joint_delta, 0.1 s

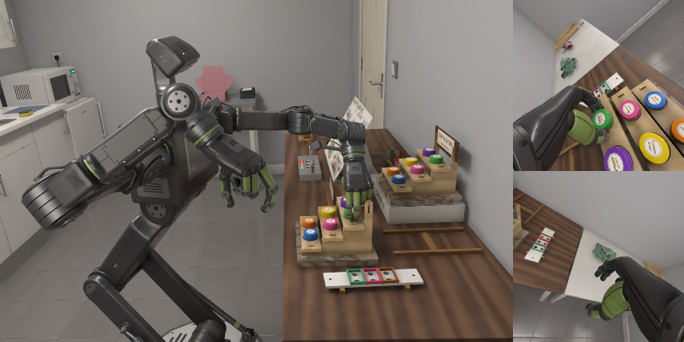R joints 146 84 -110 112 -89 88 -151, 401 -401 334, 0 1 -100, 100 -1 0, 57, tips 15 11 124, 24 82 125, 6 83 125, -10 40 66, -22 39 60. L joints 83 23 -80 75 98 -62 -28, 550 2 132, 1 1 -100, -24 97 0, 35, tips 14 -20 124, 23 -70 125, 7 -70 125, -10 -43 56, -22 -41 51. Torso joints 378. Base. Camera 670 -1087 671, -32 88 -35, 95 31 -7

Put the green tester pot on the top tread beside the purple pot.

R500500500500500500500501t500500500i500501500m500501500r500500500l501500499 L499500500500500500499505t500503500i500497500m500497500r500500500l500500500 B500500500
